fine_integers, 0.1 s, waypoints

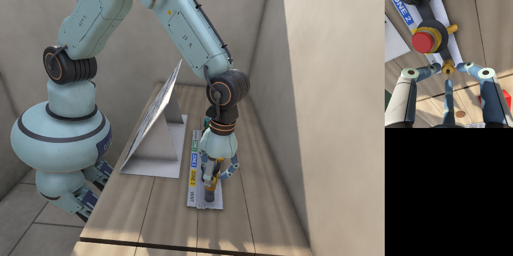R 444 -261 92, 0 0 -100, 60 -80 0, 37, tips 0 -26 147, 23 13 146, -23 14 147. Base. Camera 370 -713 521, 1 85 -53, 100 4 8
44427,-26121,9228,29746,9957,2,3714,0,-2624,14691,2284,1344,14624,-2318,1379,14700,0,0,0

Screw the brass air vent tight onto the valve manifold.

44422,-26088,9191,25035,18931,-51,3576,0,-2620,14695,2220,1344,14615,-2271,1364,14653,-5,3,0
